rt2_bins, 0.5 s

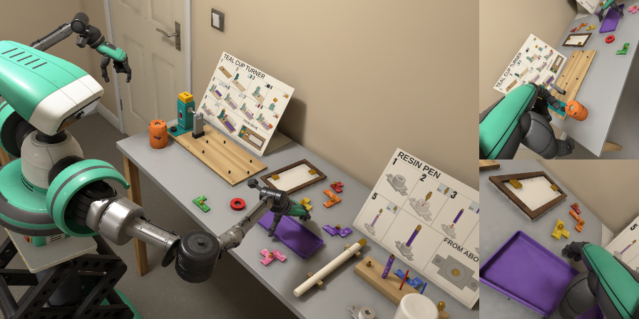R 601 -396 23, 0 0 -100, 100 4 0, 96, tips 15 -21 118, 21 115 119, 4 116 120, -13 116 117, -28 113 96. L 404 300 313, -1 0 -100, -82 58 1, 37, tips 15 -11 124, 15 -82 125, 6 -43 74, -10 -40 66, -21 -39 59. Base. Camera -228 -1032 1068, 54 58 -61, 76 -65 6

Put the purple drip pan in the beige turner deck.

0 128 128 121 128 128 128 0 128 134 131 128 124 130 128 124 130 128 123 130 128 123 132 128 128 128 128 128 128 157 128 128 128 128 128 128 128 128 128 128 128 128 128 128 128 128 128 128
